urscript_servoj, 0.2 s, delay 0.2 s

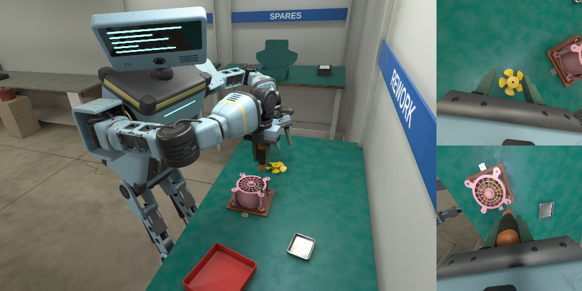R joints 118 6 -85 85 -86 98 -19, 472 30 233, 3 -4 -100, 99 14 3, 31. L joints 60 86 -49 132 -110 57 21, 419 339 124, 43 -23 -87, -46 -89 0, 55. Torso joints 450. Base. Camera 853 -707 751, -53 69 -49, 81 58 -6
servoj([2.0551, 0.1056, -1.4849, 1.4861, -1.5087, 1.7101, -0.3246]) # right
rq_move(183) # right
servoj([1.0386, 1.4961, -0.8520, 2.3026, -1.9167, 0.9929, 0.3695]) # left
rq_move(128) # left
set_torso([0.450])
set_base([0.000, 0.000, 0.0000])

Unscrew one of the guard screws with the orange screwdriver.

servoj([2.0844, 0.1013, -1.5189, 1.4605, -1.4502, 1.6917, 0.6079]) # right
rq_move(255) # right
servoj([1.0415, 1.4970, -0.8494, 2.3046, -1.9144, 0.9952, 0.3700]) # left
set_torso([0.449])
set_base([0.000, 0.000, -0.0003])
